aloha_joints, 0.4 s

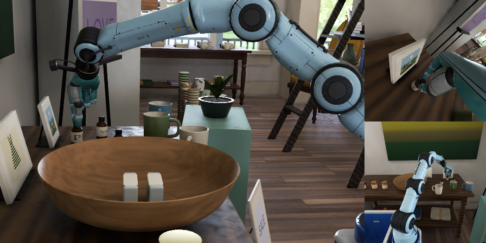R joints -67 48 -5 64 144 -53 -111, 679 790 74, 0 0 -100, 97 26 0, 5, tips 18 38 148, 19 69 149, 8 52 85, -11 48 75, -25 47 68. Camera -701 664 404, 96 -13 -23, -13 -99 4
[-1.169, 0.835, -0.079, 1.117, 2.509, -0.934, -1.936, 0.04, 0.018, 0.038, 0.148, 0.019, 0.069, 0.149, 0.008, 0.052, 0.085, -0.011, 0.048, 0.075, -0.025, 0.047, 0.068]

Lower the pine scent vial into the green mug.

[-1.159, 0.785, -0.088, 1.140, 2.528, -0.957, -1.972, 0.00, 0.019, 0.047, 0.146, 0.020, 0.062, 0.147, 0.008, 0.052, 0.078, -0.012, 0.048, 0.070, -0.025, 0.048, 0.063]
